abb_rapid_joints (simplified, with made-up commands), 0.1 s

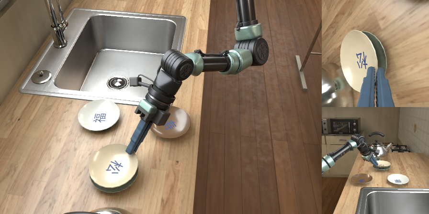R joints -86 32 75 109 -28 -75 -100, 540 188 53, 63 7 -77, -77 -12 -63, 2. Torso joints 683. Camera 749 597 704, -40 -54 -74, -80 59 0
MoveAbsJ [-85.5,32.4,75.0,108.7,-28.5,-74.9,-100.3], v10, fine, tool0;
g_MoveTo 2.3;
Set_torso [682.8];

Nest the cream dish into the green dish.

MoveAbsJ [-86.6,31.9,76.6,107.9,-28.0,-73.3,-100.0], v80, fine, tool0;
g_MoveTo 0.0;
